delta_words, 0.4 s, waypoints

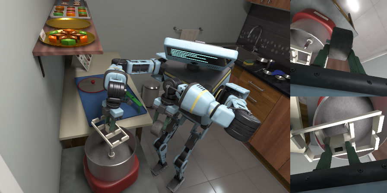R -115 642 629, -14 98 -12, 66 0 -75, 33. L 132 597 619, -16 97 -20, 80 1 -60, 46. Base. Camera 870, 6 58 81, 99 -10 0

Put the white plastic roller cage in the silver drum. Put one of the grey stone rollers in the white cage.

R right 15 down 12 near 44 tipaway 1 cw 4 tipright 1 close 8 L right 1 up 2 ccw 1 close 13 B500500500
